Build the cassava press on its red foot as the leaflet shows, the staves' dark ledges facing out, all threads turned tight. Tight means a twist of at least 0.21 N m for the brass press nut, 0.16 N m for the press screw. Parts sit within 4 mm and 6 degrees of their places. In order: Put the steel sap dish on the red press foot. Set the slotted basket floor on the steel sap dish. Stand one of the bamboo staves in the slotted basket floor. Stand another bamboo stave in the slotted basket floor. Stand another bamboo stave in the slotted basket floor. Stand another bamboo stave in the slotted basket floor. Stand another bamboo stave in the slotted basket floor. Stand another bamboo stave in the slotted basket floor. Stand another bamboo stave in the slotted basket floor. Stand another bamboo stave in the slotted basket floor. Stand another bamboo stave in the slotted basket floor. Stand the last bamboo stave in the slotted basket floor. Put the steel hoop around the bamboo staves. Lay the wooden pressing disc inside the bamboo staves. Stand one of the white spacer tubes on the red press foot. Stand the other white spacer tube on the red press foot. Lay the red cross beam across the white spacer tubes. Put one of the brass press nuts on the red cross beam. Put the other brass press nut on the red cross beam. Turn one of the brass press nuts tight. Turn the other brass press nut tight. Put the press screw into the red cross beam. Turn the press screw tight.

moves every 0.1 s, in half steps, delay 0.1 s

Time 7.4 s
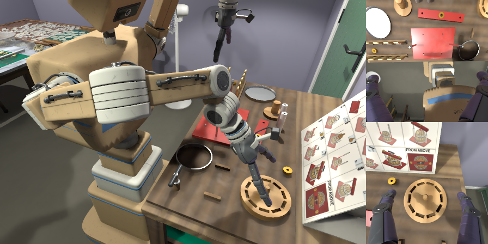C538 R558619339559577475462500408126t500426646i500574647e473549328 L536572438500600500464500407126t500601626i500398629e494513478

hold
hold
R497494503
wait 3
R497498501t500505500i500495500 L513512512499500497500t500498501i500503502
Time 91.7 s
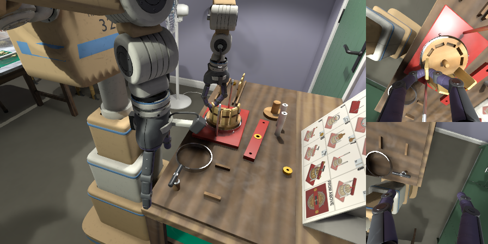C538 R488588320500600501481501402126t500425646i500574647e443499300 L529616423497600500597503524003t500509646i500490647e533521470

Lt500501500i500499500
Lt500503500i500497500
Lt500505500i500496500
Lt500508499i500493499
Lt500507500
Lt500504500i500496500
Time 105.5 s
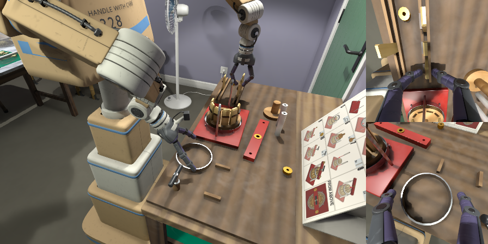C538 R509634378564577497496500400126t500425646i500574647e477540336 L568623479500600500592500461015t500516646i500484646e535519509

Lt500496500i500504500
Lt500496500i500504500
Lt500496500i500504500
Lt500498500i500502500
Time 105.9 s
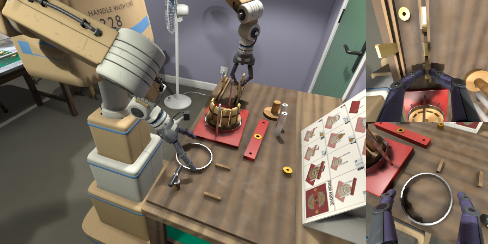C538 R509634378564577497496500400126t500425646i500574647e477540336 L568622479500600500592500461006t500511646i500488646e535519510

Lt500494498i500510496
Lt500488494i500520490
L496494498t500482490i500527484
L496480498i500526485
L494458498500502500500t500482491i500526486
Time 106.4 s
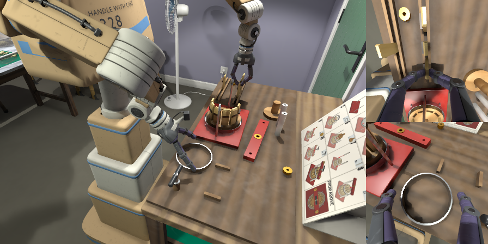C538 R509634378564577497496500400126t500425646i500574647e477540336 L568622479500600500592500461002t500509645i500491646e535519510

L484422491500514500500
L466400482502526501500
L434416466502530501500t500483491
L405444446502532501500
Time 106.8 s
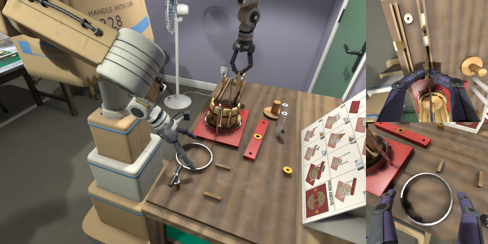C538 R509634378564577497496500400126t500425646i500574647e477540336 L563606476501600500586499449002t500509645i500491646e534510513

L398470428501532503500
L407486412501530503500
L424492395501530503500
L441498387501530503500
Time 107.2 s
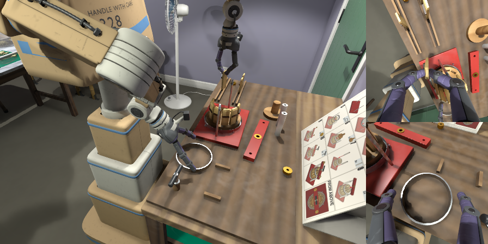C538 R509634378564577497496500400126t500425646i500574647e477540336 L543600459501600500572500430002t500509645i500491646e534504508

L457522394501530503500
L467546406499532502500
L480550444498522499500e497530434
L492542482498510499500e500524474
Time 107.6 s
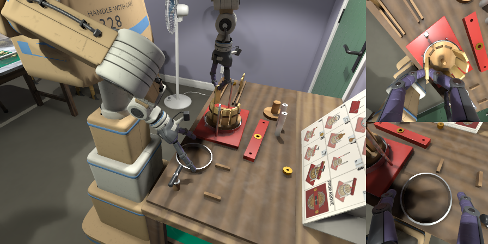C538 R509634378564577497496500400126t500425646i500574647e477540336 L535607438499600501554501416002t500509645i500491646e535508485

L498522499
L498506504
hold
hold
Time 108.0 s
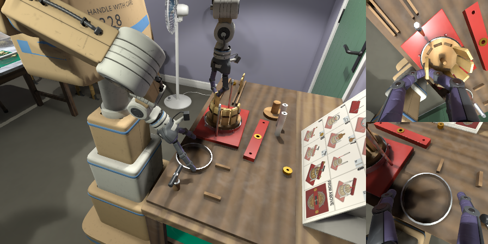C538 R509634378564577497496500400126t500425646i500574647e478539337 L535611437500600501552501415002t500509645i500491646e535512481

hold
hold
L499498502
L498498504
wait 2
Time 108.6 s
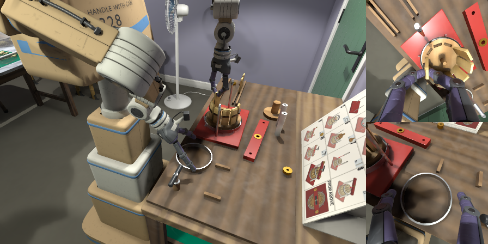C538 R509634378564577497496500400126t500425646i500574647e478539337 L535611437500600501552501415002t500509645i500491646e535512482

hold
hold
L496498498502502501500
L496500498
L497504501
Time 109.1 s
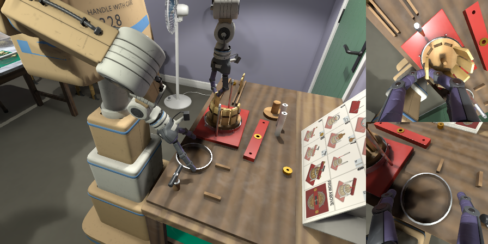C538 R509634378564577497496500400126t500425646i500574647e478539337 L535612437499600501552501414002t500509645i500491646e535512481

L497506501
L497506501
L497506501
L498506499
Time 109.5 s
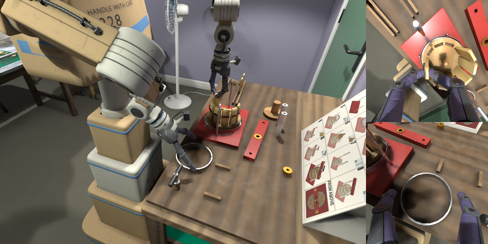C538 R509634378564577497496500400126t500425646i500574647e478539337 L535613437499600501552502414002t500509645i500491646e535513481

L498506499
L497506501
L497508501
L497508501
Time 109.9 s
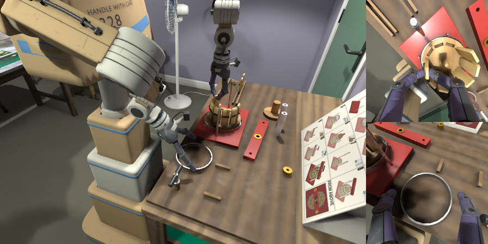C538 R509634378564577497496500400126t500425646i500574647e478539337 L535615437499600501552502414002t500509645i500491646e535514480

L497504501
hold
L497498501
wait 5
Lt500491496i500514494
Lt500499500i500501500
Lt500502500i500498500
Lt500504500i500496500
Lt500506500i500495500
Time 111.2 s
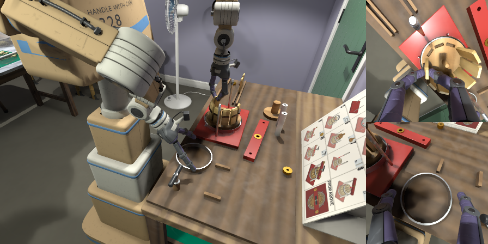C538 R509634378564577497496500400126t500425646i500574647e478539337 L535616437499600501552502414005t500510646i500489646e535515480

Lt500507500i500494500
Li500496500
hold
L497486501
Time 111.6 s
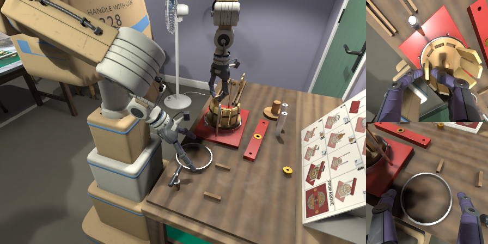C538 R509634378564577497496500400126t500425646i500574647e478539337 L535616437499600501552502414018t500517645i500483646e535515480

L497470501t500500501
L500442504500494500500
L506406511500484500500
L522398535500474500500
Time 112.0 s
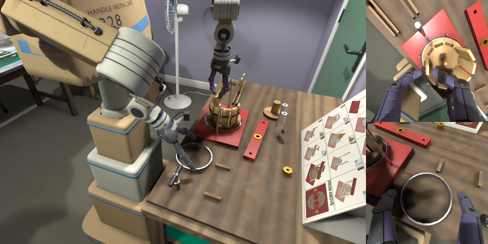C538 R509634378564577497496500400126t500425646i500574647e478539337 L535610438500600501553501415019t500518646i500483646e535511482

L544418568500468500500
L559456589502468501500
L567492599502472501500
L570516602500474500500i500499501
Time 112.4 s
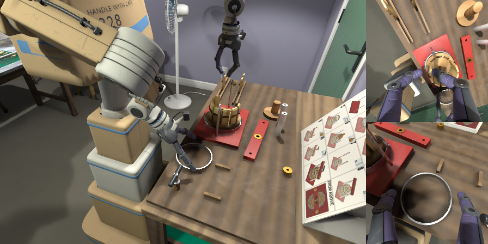C538 R509634378564577497496500400126t500425646i500574647e478539337 L544593450500600501570501429019t500518646i500483646e535501498

L569526600500476500500e494516562
L567530599501476498500e494518547
L566534596501476498500e496526537
L564548591501476498500e499538523
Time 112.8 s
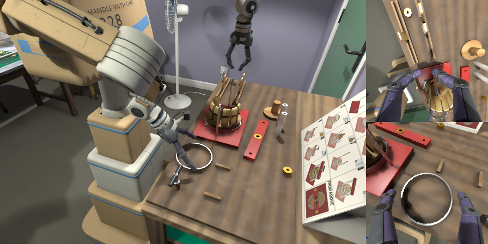C538 R509634378564577497496500400126t500425646i500574647e478539337 L560599472499600500583501444020t500518646i500482647e533505512

L558566580499474497500e503558514
L538568559501478498500e504560500
L516554528502488496500
L501532503502496496500
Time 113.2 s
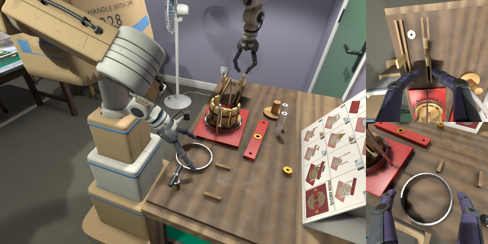C538 R509634378564577497496500400126t500425646i500574647e478539337 L572612490498600499591501460020t500518646i500482647e533515516

L495510496
hold
hold
hold
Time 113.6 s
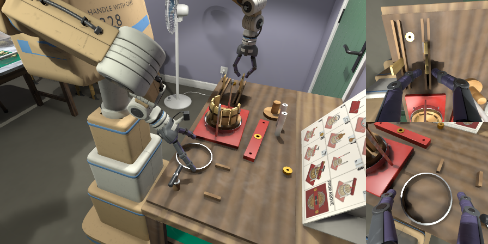C538 R509634378564577497496500400126t500425646i500574647e478539337 L573617491500600500592500461020t500518646i500482647e533518516

hold
hold
L495496496
hold
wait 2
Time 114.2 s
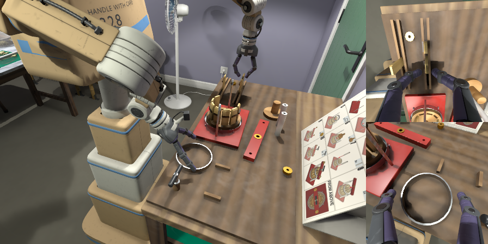C538 R509634378564577497496500400126t500425646i500574647e478539337 L573617491500600500592500461020t500518646i500482647e533518516

L496510500498498499500
L496522500
L496522500
L496516498t500494500i500506500
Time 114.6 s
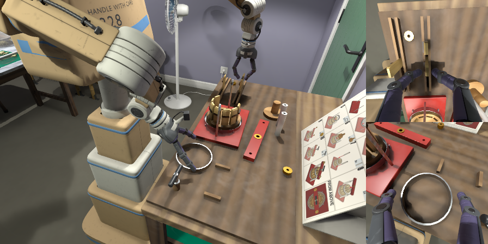C538 R509634378564577497496500400126t500425646i500574647e478539337 L573621491500600499592500462020t500518646i500482647e533520516

L496506498
Lt500494500i500506500
Lt500494500i500506500
Lt500494500i500506500
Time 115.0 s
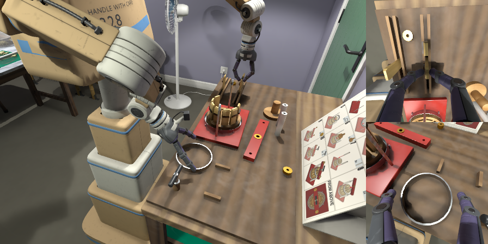C538 R509634378564577497496500400126t500425646i500574647e478539337 L573622491500600499592500462008t500512646i500487647e534521515

Lt500494499i500507499
Lt500493496i500512494
Lt500487493i500522488
L496496500t500481489i500530482
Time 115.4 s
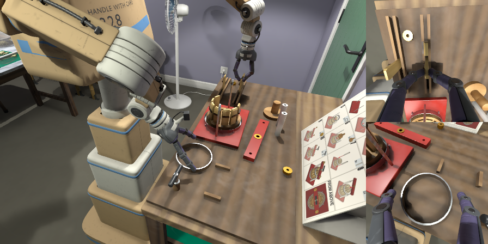C538 R509634378564577497496500400126t500425646i500574647e478539337 L573622491500600499592500462004t500509646i500489647e534521515

L496480498i500528484
L494460498500504500500t500481490i500528484
L486430488500524500500
L470408473501544498500
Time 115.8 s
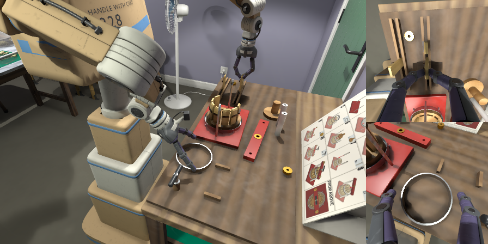C538 R509634378564577497496500400126t500425646i500574647e478539337 L572619491500600499592500461002t500509646i500490647e533519517

L450416449503556499500
L431442431502558501500
L421464418501554503500
L417478412501552503500e511478453
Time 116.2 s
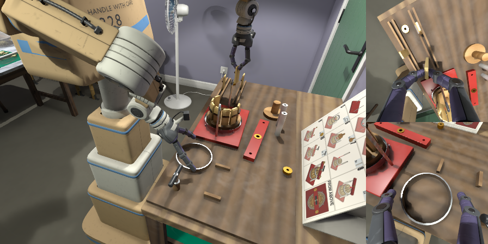C538 R509634378564577497496500400126t500425646i500574647e478539337 L561602478501600500567499426002t500509646i500490647e532508519

L420488411501550503500e513482436
L426492407501550503500
L439492397500550500500
L457496394500552500500
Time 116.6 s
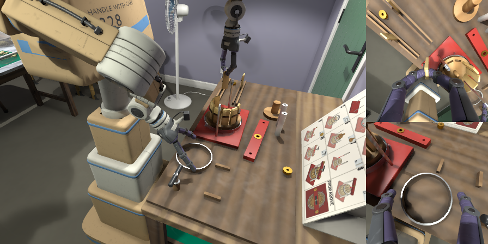C538 R509634378564577497496500400126t500425646i500574647e478539337 L545599458501600500534500406002t500509646i500490647e534504506

L484524407499554502500
L504552426499552502500
L506554459500536500500
L501540487498516499500
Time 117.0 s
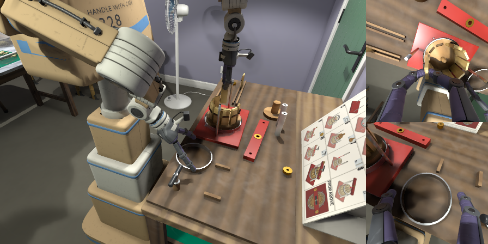C538 R509634378564577497496500400126t500425646i500574647e478539337 L543607439500600501496501400002t500509646i500490647e535508486

L499520502
hold
hold
hold
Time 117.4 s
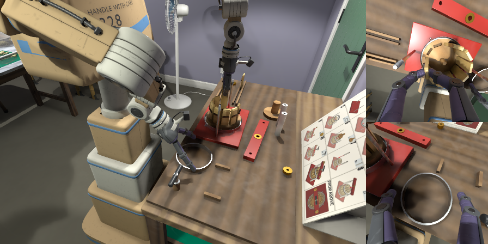C538 R509634378564577497496500400126t500425646i500574647e477539337 L543611439500600500493500400002t500509646i500490647e536511483

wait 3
L498498504
hold
L497498501
hold
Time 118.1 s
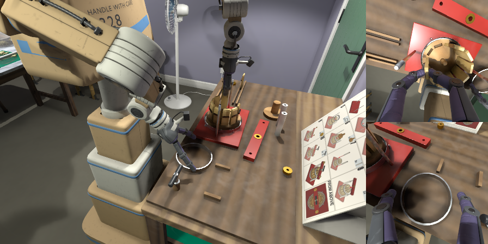C538 R509634378564577497496500400126t500425646i500574647e478539337 L543611439500600500493500400002t500509646i500490647e536511484

hold
L496496498503500499500
L493496497507500499500
L493500497
L494504498503500499500
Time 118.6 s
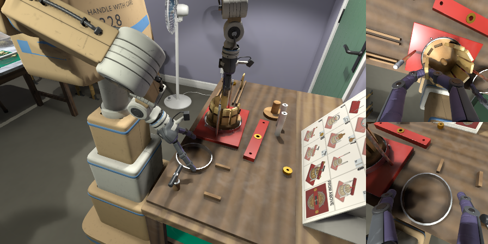C538 R509634378564577497496500400126t500425646i500574647e478539337 L543611439500600503493503400002t500509646i500490647e535511482

L496506500
L497508501
L497508501
L497508501
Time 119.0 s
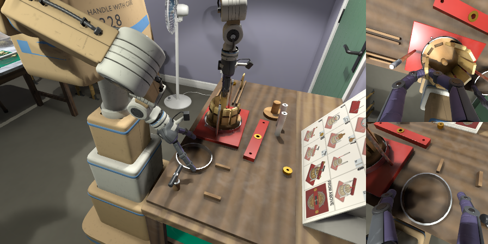C538 R509634378564577497496500400126t500425646i500574647e478539337 L542613439501600504493504400002t500509646i500490647e535513480

L498508499
L498506499
L497506501
L497508501
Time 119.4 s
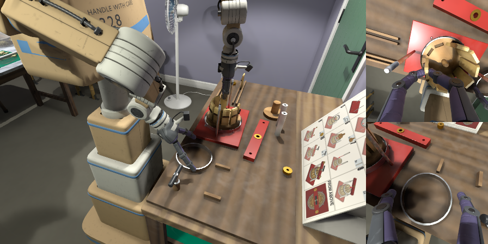C538 R509634378564577497496500400126t500425646i500574647e478539337 L542615439501600504493504400002t500509646i500490647e535514480

L497506501
L497498501
hold
L497498501
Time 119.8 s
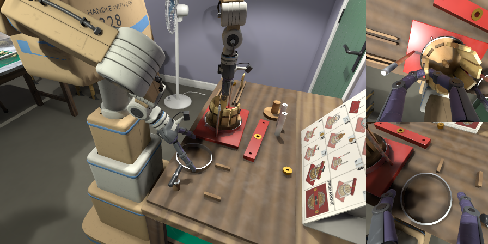C538 R509634378564577497496500400126t500425646i500574647e478539337 L542616439501600504493504400002t500508646i500490647e535515480

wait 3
Lt500483491
Lt500491496i500514494
Lt500501500i500500501
Lt500502500i500498500
Lt500504500i500496500
Lt500507500i500493499
Lt500508500i500493499
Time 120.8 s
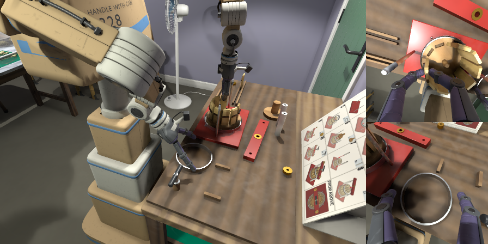C538 R509634378564577497496500400126t500425646i500574647e478539337 L542616439501600504493504400007t500511646i500488647e535515480

Lt500505500i500496500
hold
L497486501
L497470501
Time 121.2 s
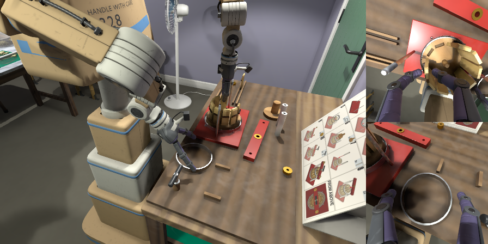C538 R509634378564577497496500400126t500425646i500574647e478539337 L542616439501600504493504400020t500518646i500482647e535515480

L498444504500490500500
L503412510500472500500
L515406532500454500500
L531420560498442499500
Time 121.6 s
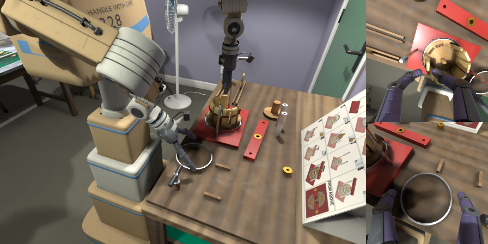C538 R509634378564577497496500400126t500425646i500574647e478539337 L543605440501600503502503400020t500518646i500482647e535508484

L544454583498442499500
L549488596500446500500
L552512599500452500500
L553526597500458500500
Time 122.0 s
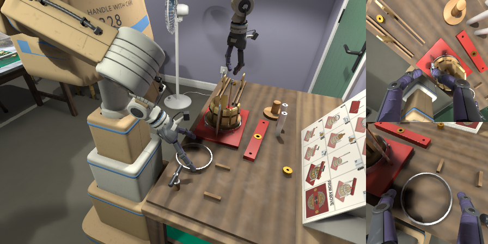C538 R509634378564577497496500400126t500425646i500574647e478539337 L550594453501600502539502408020t500518646i500482647e535503501

L552530595500460500500
L551532597499460497500
L551532597499460497500e492522540
L551534597501458498500e495520524
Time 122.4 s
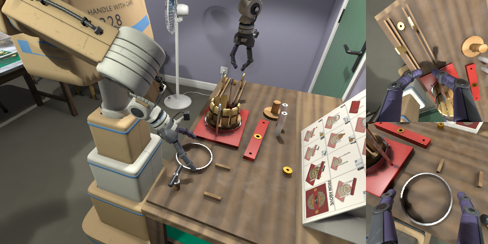C538 R509634378564577497496500400126t500425646i500574647e478539337 L564601477500600501569501428020t500518646i500482647e533508515

L549538591501458498500
L544544587499458497500
L533542561499468497500
L515538528501482498500
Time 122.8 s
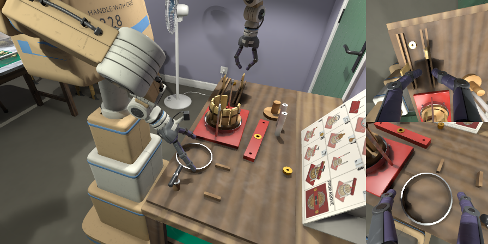C538 R509634378564577497496500400126t500425646i500574647e477539337 L575611499499600500589501454020t500518646i500482647e532515520

L502524505
L497506497
L495498496
hold
